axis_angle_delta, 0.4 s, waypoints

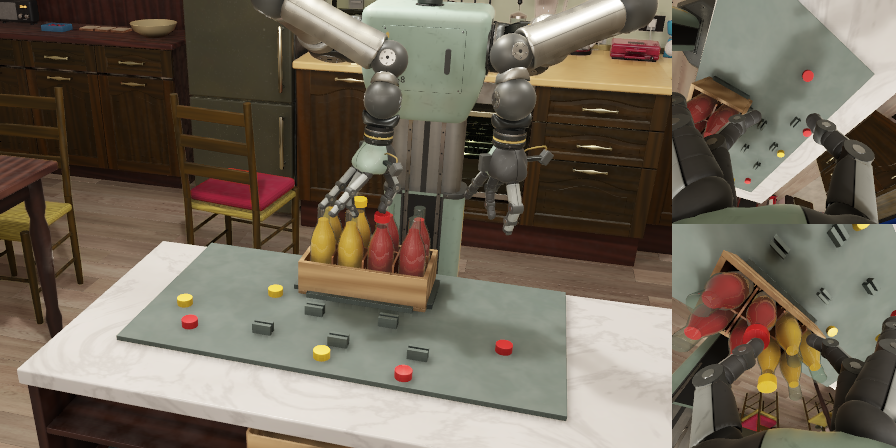R 475 -46 232, 4 -8 -100, 69 -72 8, 49, tips 0 -33 143, 23 103 129, 0 34 147, -23 101 131. L 540 223 269, 0 0 -100, 88 47 0, 52, tips 0 36 145, 23 -102 129, 0 -34 147, -23 -102 129. Base. Camera 1870 228 824, -89 -22 -41, -25 97 1

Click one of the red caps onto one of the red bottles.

right position: 0.2 -0.3 0.3; rotation: -0.86 -0.49 -0.12 2.2; gripper: 5.8; thumb: 0.0 -0.9 0.4; index: 0.0 0.0 0.0; middle: 0.0 0.0 -0.1; ring: 0.0 0.2 -0.2
left position: 0.3 0.0 -0.1; rotation: 0.72 0.69 0.04 0.1; gripper: 5.3; thumb: 0.0 0.0 0.1; index: 0.0 0.0 0.1; middle: 0.0 0.0 0.0; ring: 0.0 0.0 0.0
base: 0.0 0.0 0.0
